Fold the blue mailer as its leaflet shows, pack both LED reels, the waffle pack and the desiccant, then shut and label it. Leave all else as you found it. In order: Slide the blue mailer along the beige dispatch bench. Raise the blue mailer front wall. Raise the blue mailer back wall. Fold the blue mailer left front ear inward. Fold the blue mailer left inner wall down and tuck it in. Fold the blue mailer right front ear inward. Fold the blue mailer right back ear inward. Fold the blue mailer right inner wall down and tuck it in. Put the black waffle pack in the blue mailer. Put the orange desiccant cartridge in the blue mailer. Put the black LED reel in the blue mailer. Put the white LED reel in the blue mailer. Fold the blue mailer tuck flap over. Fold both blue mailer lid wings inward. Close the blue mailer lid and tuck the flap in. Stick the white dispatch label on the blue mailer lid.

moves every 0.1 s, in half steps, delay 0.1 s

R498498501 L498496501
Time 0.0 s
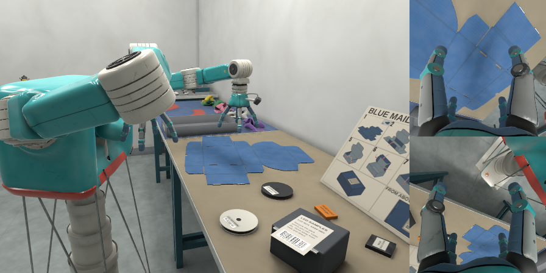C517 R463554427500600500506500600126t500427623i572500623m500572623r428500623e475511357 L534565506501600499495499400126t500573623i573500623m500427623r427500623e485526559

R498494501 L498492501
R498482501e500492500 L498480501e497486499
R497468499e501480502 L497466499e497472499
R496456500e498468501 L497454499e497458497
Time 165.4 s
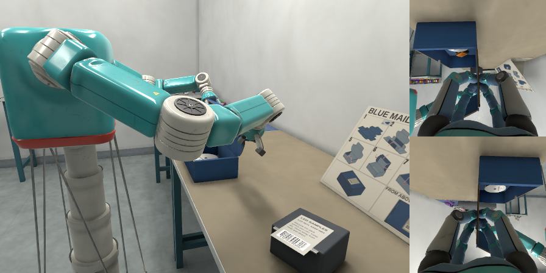C517 R532563462488561578420448529001t500493622i508500622m500508622r492500623e491531366 L512564541529561427556552565003t500509619i508500619m500492619r491500619e425539589

R474498499500544500500 L475500486497456499500i486499491r515499490
R470498501502550499500 L475500484497452499500i487499491r515499490
R469498503504550500500e477496462 L474500482497450499500i487499491r515499490
R470498505504550500500e475524480 L475500480497450499500i487499491r515499490
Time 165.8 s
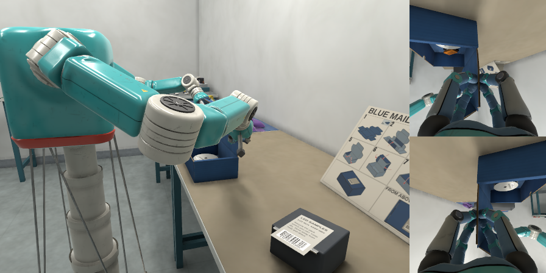C517 R528564462512561579431448551001t500492622i508500622m500508622r492500623e487528358 L508564539549560438535552578004t500509619i507500619m500492618r491500619e414540594

R472498511503552501500e473552498 L480500476497450499500
R474498515503554501500 L483500472497448499500e477544479
R477496518504554500500 L485500472497448499500e486564458
R477496518504554500500 L488500470497448499500
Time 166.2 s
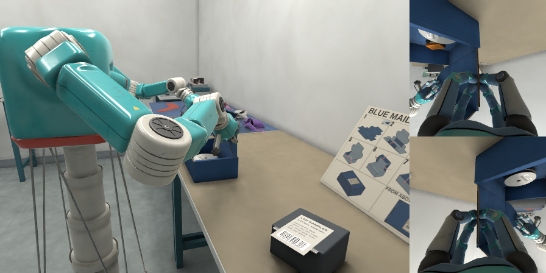C517 R523564463543559568458446573001t500493622i508500622m500507622r492500623e480542358 L504564535572559462500554584003t500509619i508500619m500492618r491500619e405548592

R478496519504554500500 L490500469497448499500i487500492m500512492r514500491
R478496521504554500500 L493500471497446497500
R481498522504554499500 L495500470497446497500
R482500524502554499500 L497500469499448498500
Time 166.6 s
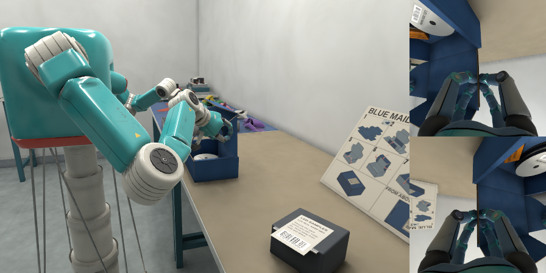C517 R519564466564557552485443581001t500493622i508500622m500507622r492500623e476554369 L502564530581557487473556578003t500509619i508500619m500492618r491500619e406560581

R482500526502554499500 L498500467499448498500
R480502525506552493500 L494504468499450492500
R471510520511546483500 L488512468500454478500
R466520513513538473500 L480520471503462469500
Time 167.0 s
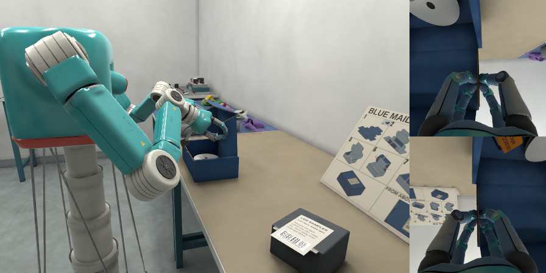C517 R515565471583551524516438577001t500493622i508500622m500508622r492500623e470566392 L501565525584550520449562560003t500509619i508500619m500492618r490500619e410572558

R464528507513528463500e458528519 L473528476506472461500
R467534502513514456500e465522492 L472536483510486455500
R471538496512502453500e471516469 L473542491516500453500
R474536493509494456500 L475542497516508457500
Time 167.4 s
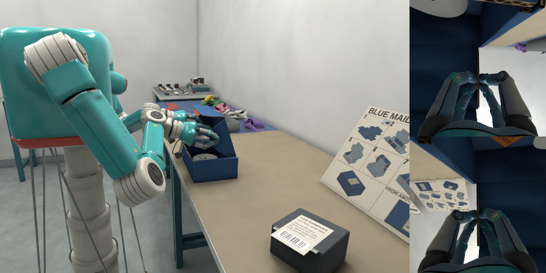C517 R509571471596521516504427569001t500493622i508500622m500508622r492500623e462571391 L496571522592520533463572558003t500509619i507500619m500492618r490500619e397577554

R480530493503490464500 L480536499515510466500
R488520496501492476500 L489524498512508480500
R495508498500496489500 L495512498
L499506498502500499500
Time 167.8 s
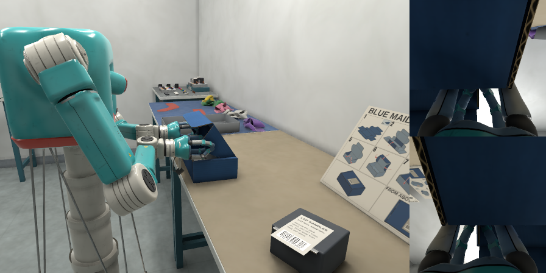C517 R506576470598502522487427567001t500493622i508500622m500508622r492500623e460572386 L493575521596502529479573565003t500509619i508500619m500492618r490500619e392577558

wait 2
Lt500495497i490500494m500509494r511500493
L500502500503500501500t500498499i497500498m500503498r504500498
Lt500501500i501500500m500499500r499500500
Lt500502500i502500500m500498500r498500500
Lt500503500i503500500m500498500r497500500
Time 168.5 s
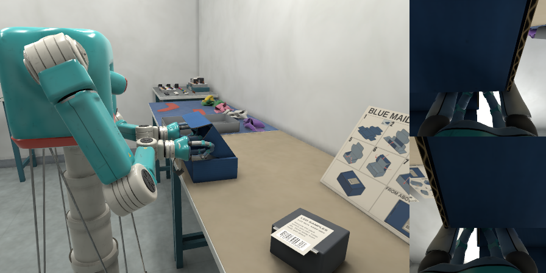C517 R506576469598502522487427567001t500493622i508500622m500508622r492500623e460572386 L493576521596501529479573565005t500510620i509500619m500491619r489500620e391577558

L502500499t500502500i502500500m500498500
hold
hold
L497498499t500504501i505500501m500495501r496500501e504498505
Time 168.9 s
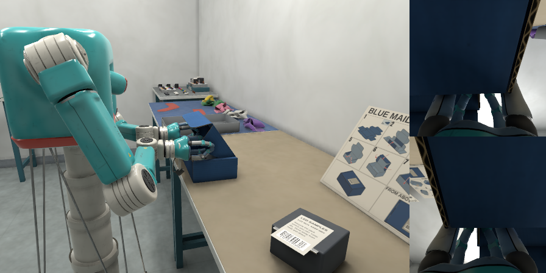C517 R506576470598502522487427567001t500493622i508500622m500508622r492500623e460572386 L493576521596502529479573565010t500513620i511500619m500489619r486500620e392577558

L485498495t500512502i512500503m500489503r488500502
L471496492t500516503i513500503m500487503r485500503
L456496487t500515502i511500503m500489503r485500502
Rt500515490i479499486m499479485r523499484 L449496485t500510502m500493502r490500502
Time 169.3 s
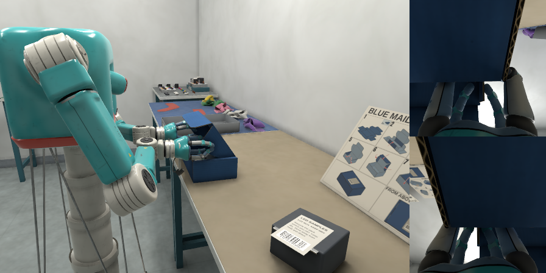C517 R506576470598502522487427567001t500493622i508500622m500508622r492500623e460572386 L487576520596502529479572566036t500527623i522500622m500478622r473500623e388577558

L444498483t500501501i504500501m500496501r497500501
L447498484t500496500r503500500
L467496492
L489496498
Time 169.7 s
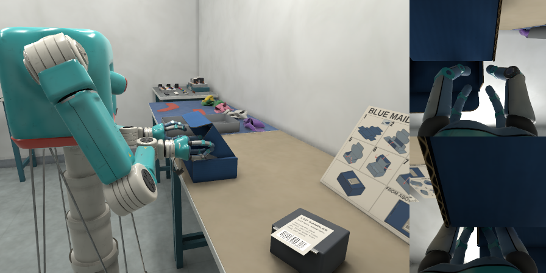C517 R506576470598502522487427567001t500493622i508500622m500508622r492500623e460572386 L477576517596502529479572566040t500528623i526500623m500474623r471500623e381578557

Lr502500500
hold
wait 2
L505490535503506507500t500509500i509500500m500491500r492500500e502484544
L509478572506514515500t500517500i518500500m500482500r483500500e498462589
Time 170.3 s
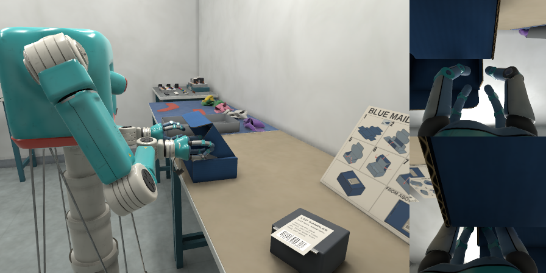C517 R506576470598502522487427567001t500493622i508500622m500508622r492500623e460572386 L478575519596503528478571566042t500528623i527500623m500473623r472500623e381576560

Ri480499486m499478484r522499484 L512468607511520522500t500524500i525500500m500475500r476500500e496432628
Ri480499486m499478485r523499484 L514462623513524527500t500519500i521500500m500479500r480500500e499396651
L515454627515528533500i513500500m500487500e500362655
L515454616516530537500e493350630
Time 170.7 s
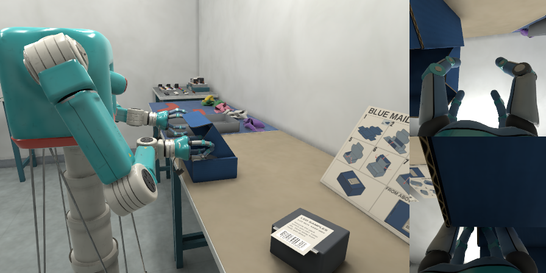C517 R506576470598502522487427567001t500493622i508500622m500508622r492500623e460572386 L480569540597517514478562575086t500550623i549500624m500451623r451500624e380563582

L512454581518534540500e505346601
L510456543519538544500e531338580
Ri480499486m499478484r523499484 L511458517519538544500
Ri480499486m499478484r523499484 L509462501519536544500
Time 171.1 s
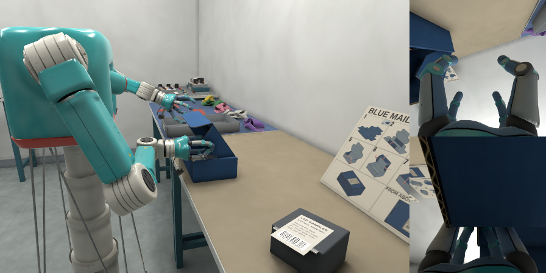C517 R506576470598502522487427567001t500493622i508500622m500508622r492500623e460572386 L483559554587549491485542589092t500553623i553500623m500448623r448500623e385522608

Ri480499486m499478484r523499484 L508464493519536544500
Ri480499486m499478484r523499484 L507464491520538546500
Ri480499486m499478484r523499484 L510462487520538546500
Ri480499486m499478484r523499484 L511462483520540546500
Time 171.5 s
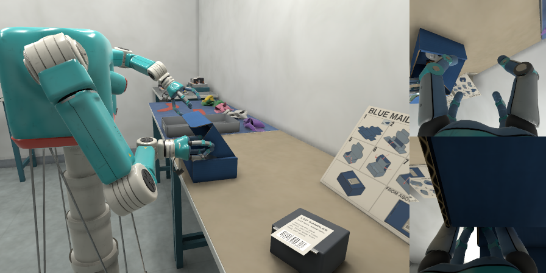C517 R506576470598502522487427567001t500493622i508500622m500508622r492500623e460572386 L484553552566573481498527596092t500553623i553500623m500448623r448500623e394504610

Ri480499486m499478484r523499484 L514464469521542548500
Ri480499486m499478484r523499484 L518466448521542548500
Ri480499486m499478484r523499484 L524472418520542546500
Ri480499486m499478484r523499484 L529482388519536542500
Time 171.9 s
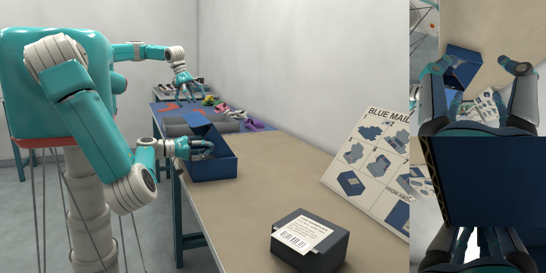C517 R506576470598502522487427567001t500493622i508500622m500508622r492500623e460572386 L488546541526594480523514596092t500553623i553500623m500448623r448500623e422495602

Ri480499486m499478484r523499484 L533492371516530537500
Ri480499486m499478484r523499484 L536498366514528531500
Ri480499486m499478484r523499484 L535500364513526527500
Ri480499486m499478484r523499484 L535502364513524527500e602494349
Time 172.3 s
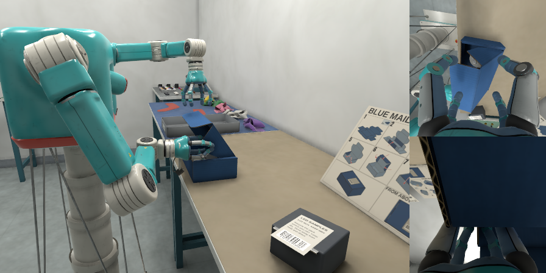C517 R506576470598502522487427567001t500493622i508500622m500508622r492500623e460572386 L495546513498599488540512591092t500553623i553500623m500448623r448500623e452496577

Ri480499486m499478484r523499484e498498501 L529510381511522523500e573488358
Ri480499486m499478484r523499484 L518524420508514514500e542500400
Ri480499487m498478484r523499484 L509534458502508512500
Ri480499487m498478484r522499484 L506528487499502513500
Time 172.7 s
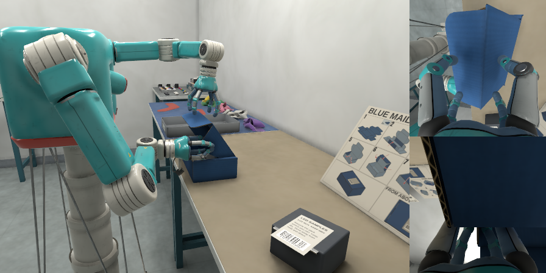C517 R506576470598502522487427567001t500493622i508500622m500508622r492500623e460572386 L499551495483598495549513586092t500553623i553500623m500448623r448500623e463496554

Ri480499487m498478484r523499484 L504522499496500517500
Ri480499486m498478484r523499484 L503522501494500517500
Ri480499486m498478484r523499484 L503518501495500515500
Ri480499487m498478484r522499484
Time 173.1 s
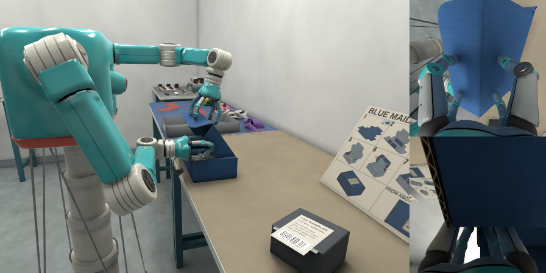C517 R506576470598502522487427567001t500493622i508500622m500508622r492500623e460572386 L500556494471595492547522585092t500553623i553500623m500448623r448500623e464501549

Ri480499487m498478484r523499484
Ri480499487m498478484r523499484
Ri480499487m498478484r523499484
Rt500509495i488499493m499487492r513499492
Rt500501499i499500499m500499499r501500499
Rt500499500i501500500m500501500r499500500
